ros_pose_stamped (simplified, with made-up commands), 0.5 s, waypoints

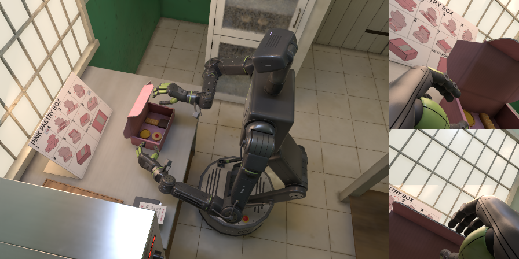R 499 -15 1028, 84 10 -53, 54 -5 84, 35, tips 15 22 124, 21 72 125, 4 72 125, -12 72 122, -27 74 109. L 501 166 892, 16 -94 -30, -97 -11 -20, 37, tips 15 -21 124, 24 -73 125, 7 -73 125, -10 -40 66, -22 -39 59. Base. Camera 205 826 2075, 7 -56 -83, -98 -20 4
right_pose: {position: {x: 0.4993, y: -0.0147, z: 1.0284}, orientation: {x: 0.618, y: 0.620, z: 0.382, w: 0.298}}
right_gripper: {position: 0.0350}
right_thumb: {thumb_x: 0.0151, thumb_y: 0.0218, thumb_z: 0.1241}
right_index: {index_x: 0.0213, index_y: 0.0716, index_z: 0.1251}
right_middle: {middle_x: 0.0040, middle_y: 0.0720, middle_z: 0.1252}
right_ring: {ring_x: -0.0124, ring_y: 0.0722, ring_z: 0.1216}
right_little: {little_x: -0.0272, little_y: 0.0744, little_z: 0.1093}
left_pose: {position: {x: 0.5008, y: 0.1657, z: 0.8917}, orientation: {x: 0.561, y: -0.581, z: 0.488, w: 0.331}}
left_gripper: {position: 0.0371}
left_thumb: {thumb_x: 0.0148, thumb_y: -0.0209, thumb_z: 0.1242}
left_index: {index_x: 0.0236, index_y: -0.0726, index_z: 0.1253}
left_middle: {middle_x: 0.0066, middle_y: -0.0734, middle_z: 0.1252}
left_ring: {ring_x: -0.0097, ring_y: -0.0400, ring_z: 0.0662}
left_little: {little_x: -0.0215, little_y: -0.0389, little_z: 0.0594}
base: {forward: 0.0000, left: 0.0000, turn_left: 0.000}

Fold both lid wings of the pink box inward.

right_pose: {position: {x: 0.5049, y: -0.1241, z: 1.0084}, orientation: {x: 0.661, y: 0.645, z: 0.383, w: 0.010}}
right_gripper: {position: 0.0386}
right_thumb: {thumb_x: 0.0151, thumb_y: 0.0199, thumb_z: 0.1241}
right_index: {index_x: 0.0214, index_y: 0.0738, index_z: 0.1251}
right_middle: {middle_x: 0.0039, middle_y: 0.0738, middle_z: 0.1252}
right_ring: {ring_x: -0.0124, ring_y: 0.0742, ring_z: 0.1216}
right_little: {little_x: -0.0271, little_y: 0.0765, little_z: 0.1093}
left_pose: {position: {x: 0.5398, y: 0.2007, z: 0.9298}, orientation: {x: 0.605, y: -0.578, z: 0.440, w: 0.327}}
left_gripper: {position: 0.0397}
left_thumb: {thumb_x: 0.0147, thumb_y: -0.0194, thumb_z: 0.1242}
left_index: {index_x: 0.0236, index_y: -0.0739, index_z: 0.1253}
left_middle: {middle_x: 0.0068, middle_y: -0.0747, middle_z: 0.1252}
left_ring: {ring_x: -0.0096, ring_y: -0.0400, ring_z: 0.0666}
left_little: {little_x: -0.0213, little_y: -0.0386, little_z: 0.0601}
